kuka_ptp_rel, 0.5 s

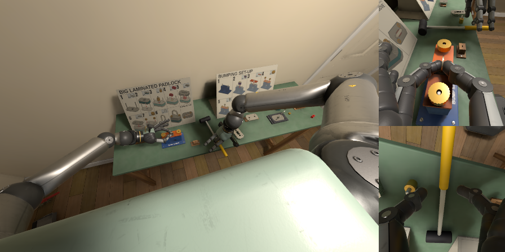R joints 75 61 -112 118 -59 -24 36, 379 -295 904, 5 1 -100, -27 96 0, 43, tips 0 -31 145, 23 101 131, 0 30 146, -23 102 129. L joints 39 41 -72 88 -30 26 119, 482 -6 953, 3 -94 -34, -100 -2 -4, 0, tips 0 9 144, 23 -77 146, 0 -5 146, -23 -77 145. Torso joints 889. Base. Head -16 58. Camera 121 -20 1601, 50 -15 -85, -28 -96 0

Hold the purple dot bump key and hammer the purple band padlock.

R: PTP_REL {A1 -1.18, A2 0.70, A3 0.40, A4 1.50, A5 -0.27, A6 -1.70, A7 7.50}
R: GRIP(43.2)
L: SET_thumb({thumb_x 0.0, thumb_y 2.0, thumb_z 0.5})
L: SET_index({index_x 0.0, index_y -0.6, index_z -0.8})
L: SET_middle({middle_x 0.0, middle_y -3.3, middle_z 1.9})
